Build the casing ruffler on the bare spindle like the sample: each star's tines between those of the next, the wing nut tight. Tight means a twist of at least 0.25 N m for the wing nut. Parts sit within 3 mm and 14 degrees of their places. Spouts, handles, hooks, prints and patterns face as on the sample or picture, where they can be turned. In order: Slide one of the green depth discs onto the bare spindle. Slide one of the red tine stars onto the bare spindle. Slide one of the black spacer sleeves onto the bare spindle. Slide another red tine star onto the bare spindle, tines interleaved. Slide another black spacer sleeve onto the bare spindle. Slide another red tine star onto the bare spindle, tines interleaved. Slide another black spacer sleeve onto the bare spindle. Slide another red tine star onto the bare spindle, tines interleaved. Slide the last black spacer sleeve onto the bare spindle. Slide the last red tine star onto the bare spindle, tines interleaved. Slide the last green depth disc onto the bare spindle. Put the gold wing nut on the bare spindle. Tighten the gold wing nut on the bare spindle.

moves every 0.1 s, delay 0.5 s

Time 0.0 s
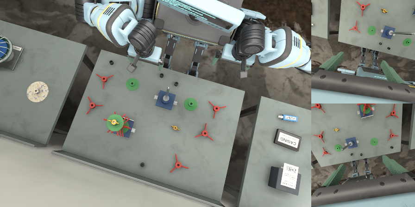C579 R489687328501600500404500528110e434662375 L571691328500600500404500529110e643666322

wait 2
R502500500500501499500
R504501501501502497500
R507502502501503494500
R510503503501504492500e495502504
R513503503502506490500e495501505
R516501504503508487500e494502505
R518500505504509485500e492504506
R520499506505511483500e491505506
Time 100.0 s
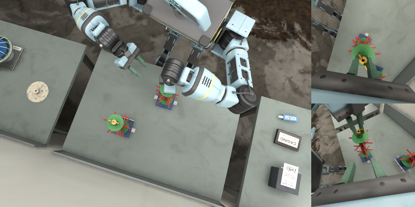C579 R483716333560571463447501415046e405701412 L512721314501600500490500400023e583689292

L500500500500445500500e504486505
L500500500500444500500
L500499500500444500500
L500500500500445500500e503488505
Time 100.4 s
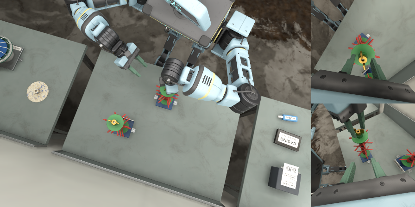C579 R483716333560571463447501415046e405701412 L512721314501600500531499405060e584686293

L500500500500445500500
L500500500500445500500e504486506
L500500500500444500500
L500500500500444500500e503486507
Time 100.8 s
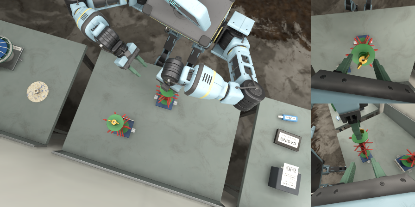C579 R483716333560571463447501415046e405701412 L512721314501600500591499459061e585681294

L500500500500445500500
L500499501500446500500
L500500500500452500500e500497502
L500500500500461500460
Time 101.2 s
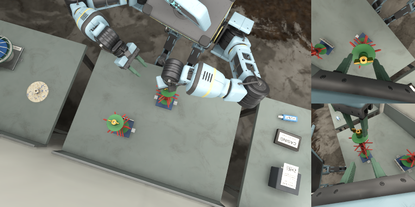C579 R483716333560571463447501415046e405701412 L512721314501600500587499550061e587675297

L500500500500474500460
L500500500500486500460e499503498
L500500500500500500460e497511494
L500500500500513500471
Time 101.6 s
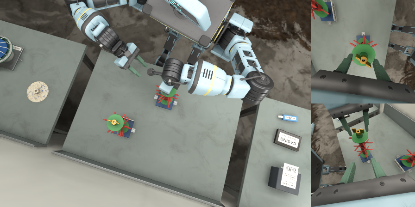C579 R483716333560571463447501415046e405701412 L512721314501600500530500595061e588671299

L500500499500527500500
L500500500500538500500e498506497
L500500500500547500500e498504498
L500500500500553500500
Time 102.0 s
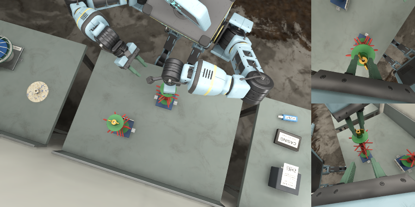C579 R483716333560571463447501415046e405701412 L512721314501600500514500599023e587673298

L500500500500555500500e497511495
L500500500500555500500
L500500500500556500500
L500500500500556500500e496513495
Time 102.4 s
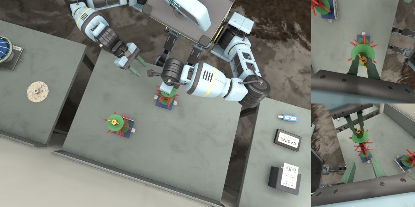C579 R483716333560571463447501415046e405701412 L512721314501600500570499572023e587676296

L500500500500555500500
L500500500500555500500e496509497
L500500500500556500500
L500501500500556500500
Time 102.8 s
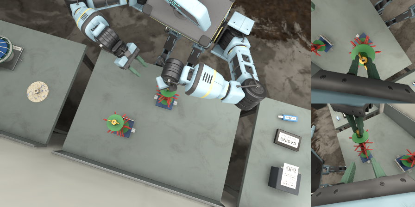C579 R483716333560571463447501415046e405701412 L512721314501600500600499507023e585682294

L500501499500556500500e497510497
L500501499500554500500
L500501500500543500500e500503499
L500500500500528500538
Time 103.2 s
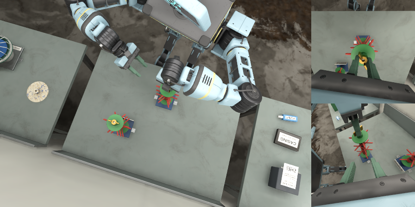C579 R483716333560571463447501415046e405701412 L512721314501600500572499431023e583687292

L500500500500501500500
L500500500500475500500e503490503
L500500500499457500500e507477507
L500500500499448500500
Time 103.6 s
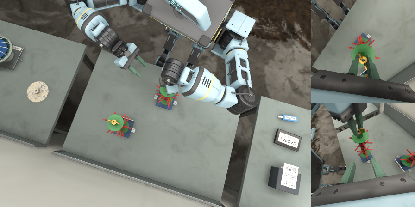C579 R483716333560571463447501415046e405701412 L512721314501600500500500400023e582690291

L500500500500445500500e506483506
L500500500500444500500
L500499500500444500500
L500500500500444500500e504488505
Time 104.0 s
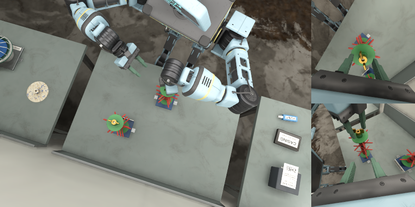C579 R483716333560571463447501415046e405701412 L512721314501600500531499405061e584685293

L500500499500446500500
L500500500500447500500
L500500501500446500500
L500500500499445500500
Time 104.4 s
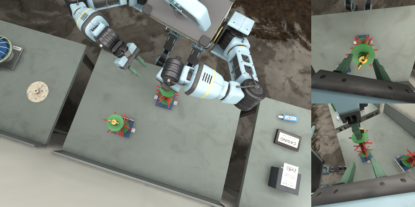C579 R483716333560571463447501415046e405701412 L512721314501600500591499459061e585680295

L500500500499445500500e503487507
L500500500500446500500
L500499500500452500500
L500500500500460500460e500503498
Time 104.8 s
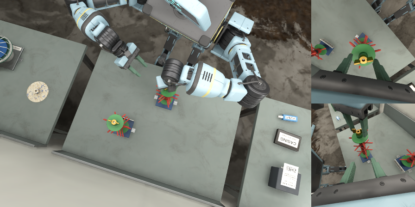C579 R483716333560571463447501415046e405701412 L512721314501600500588499548061e587675297

L500500500500472500460
L500500500500484500460
L500500500500499500460
L500500500500512500500
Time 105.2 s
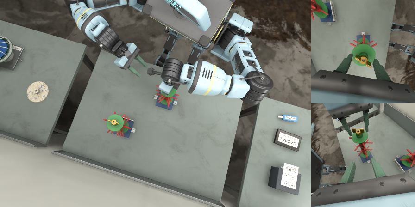C579 R483716333560571463447501415046e405701412 L512721314501600500538500592061e588671299

L500500500500525500500
L500500500500536500500
L500500500501546500500
L500500500501553500500e496513494
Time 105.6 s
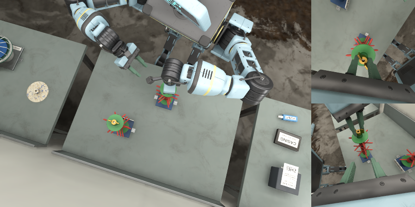C579 R483716333560571463447501415046e405701412 L512721314501600500514500599023e587672299

L500500500501555500500
L500500500500555500500e496512495
L500501500500555500500
L500501500500556500500e495511496
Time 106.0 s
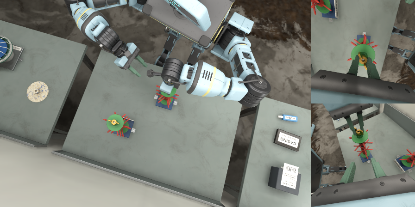C579 R483716333560571463447501415046e405701412 L512721314501600499560500580023e586677296

L500501500500556499500
L500501500500555499500e495509497
L500501500500556500500
L501501499500556500500
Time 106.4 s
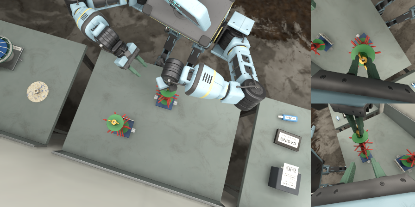C579 R483716333560571463447501415046e405701412 L512721314500600500600500510023e585682294

L500501499500556500500e496511497
L500501500500554500500
L500501500500544500500e500500500
L500501500500532500500e502493502
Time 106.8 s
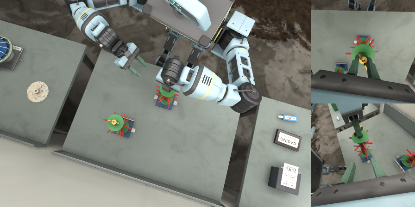C579 R483716333560571463447501415046e405701412 L512721314501600500574500433023e583687292

L500501500500518500500
hold
hold
hold
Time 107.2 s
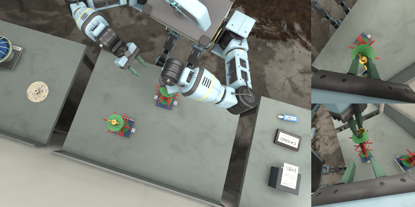C579 R483716333560571463447501415046e405701412 L512721314501600500501500400023e582690291

L500501500499485500538
L500501499499468500500
L500500499500455500500e505489503
L500499500500448500500
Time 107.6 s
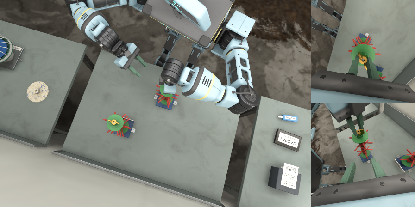C579 R483716333560571463447501415046e405701412 L512721314501600500490500400023e582689292

L500499500500444500500e503488504
L500501500500444500500e503489504
L500500500500444500500
L500499500500445500500e504487505
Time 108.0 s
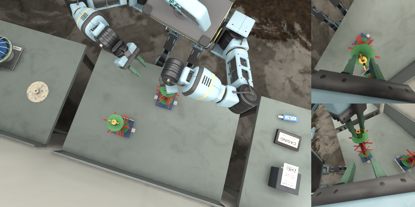C579 R483716333560571463447501415046e405701412 L512721314501600500531500405053e583687292

L500500500500445500500
L500500500500445500500e504486506
L500500500500445500500
L500499500499445500500e503486507
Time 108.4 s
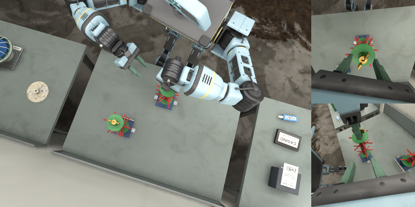C579 R483716333560571463447501415046e405701412 L512721314501600500595499469061e585682294

L500500501500444500500
L500500500500446500500
L500500500500453500500
L500500500500461500460e500498501
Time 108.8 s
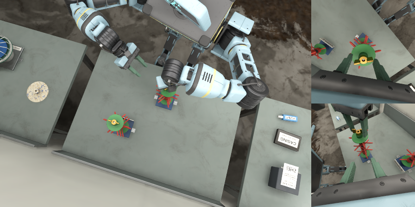C579 R483716333560571463447501415046e405701412 L512721314501600500592499540061e587676296

L500500500500474500460
L500500500500486500460
L500500500500500500462
L500500500500513500500
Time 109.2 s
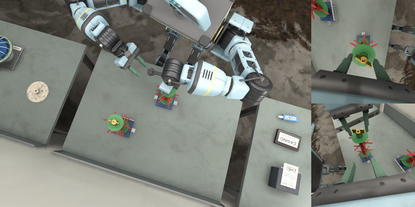C579 R483716333560571463447501415046e405701412 L512721314501600500537500593061e588672299

L500500499500526500500
L500500500500537500500e498508496
L500500500500546500500
L500500500500553500500e498510495
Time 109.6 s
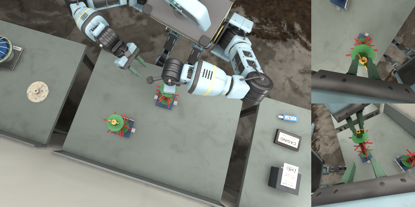C579 R483716333560571463447501415046e405701412 L512721314501600500514500599023e588672298

L500500499500556500500
L500500500500556500500
L500500500500555500500e496512495
L500500500500556500500
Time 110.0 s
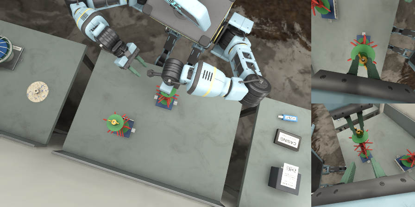C579 R483716333560571463447501415046e405701412 L512721314501600500561500579023e587676296

L500500500500556500500e496511496
L500500500500555499500
L500500500500556499500e496509497
L500500500500556500500
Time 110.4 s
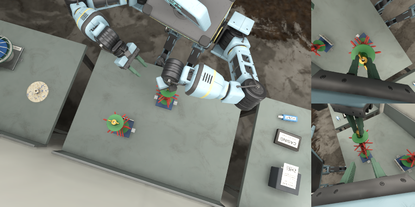C579 R483716333560571463447501415046e405701412 L512721314501600500600500507023e585681294

L500501500500556500500
L500501500500553500500e496508498
L500500500500544500500e500497501
L500500499500529500538e502493502
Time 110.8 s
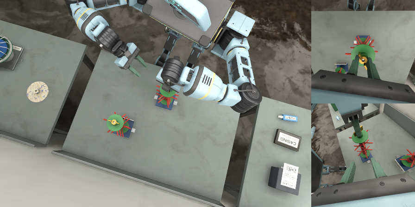C579 R483716333560571463447501415046e405701412 L512721314501600500565500424023e583686292

L500500499500501500500
L500500500500474500500
L500500500500456500500e503490503
L500500500499448500500
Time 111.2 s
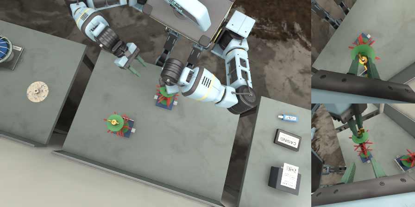C579 R483716333560571463447501415046e405701412 L512721314501600500505500400023e582689292

L500500500499446500500e504488504
L500500500500445500500
L500500500500444500500e504487505
L500500500500444500500
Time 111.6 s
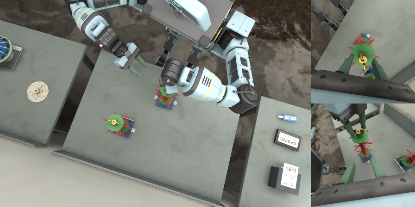C579 R483716333560571463447501415046e405701412 L512721314501600500541500409061e584686292

L500500500500445500500e504486506
L500500500500445500500
L500499500500445500500
L500500501500444500500e503486507
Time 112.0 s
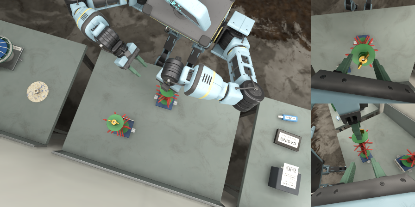C579 R483716333560571463447501415046e405701412 L512721314501600500591499459061e585681294

L500500500499444500500
L500500500500446500500
L500500500500453500500e501498501
L500500500500462500460
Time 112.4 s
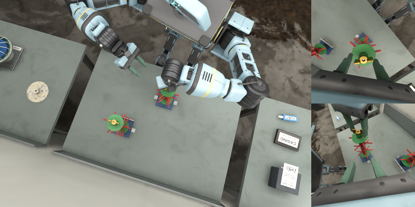C579 R483716333560571463447501415046e405701412 L512721314501600500592499540061e587676296

L500500500500474500460
L500499500500485500460
L500500500500500500500
L500500500500513500460
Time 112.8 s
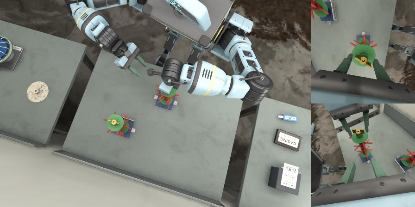C579 R483716333560571463447501415046e405701412 L512721314501600500530500595061e588672299

L500500500500526500460
L500500500500537500470e499509495
L500501499500547500500
L500501500500553500500e498512494
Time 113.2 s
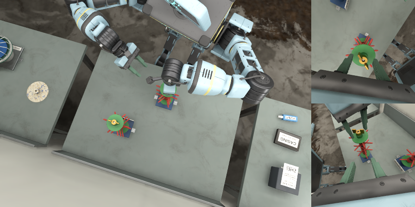C579 R483716333560571463447501415046e405701412 L512721314501600500514500599044e588671299

L500501500500555500500
L500501500500555500500e497512495
L500501499500556500500
L500501499500556500500e495513495
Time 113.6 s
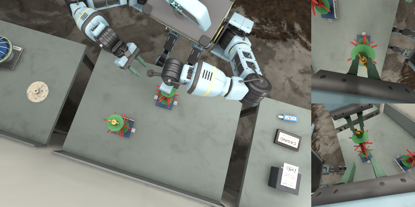C579 R483716333560571463447501415046e405701412 L512721314501600500562500578023e587675297

L500501500500556500500
L500501500500556500500e496511496
L500501500500555499500
L500501500500555499500e495510497
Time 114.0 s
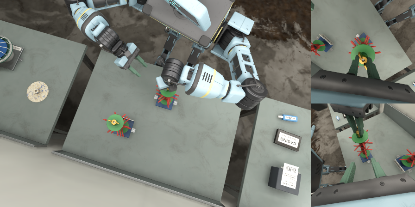C579 R483716333560571463447501415046e405701412 L512721314501600500600499507023e586681294

L500501499500556500500
L500501499500554500500e496511497
L500501500500543500500
L500501500500531500500
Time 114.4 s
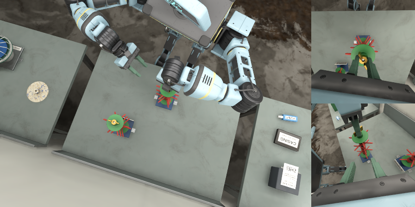C579 R483716333560571463447501415046e405701412 L512721314501600500572499431023e584686292

L500501500500517500500
L500501500500506500500
hold
hold
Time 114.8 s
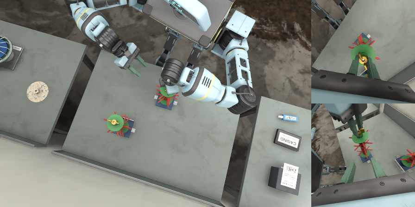C579 R483716333560571463447501415046e405701412 L512721314501600500506500400023e582690291

L500501500500484500538e501493502
L499501500500467500500e507481505
L500501499500455500500e508479506
L500499499500448500500
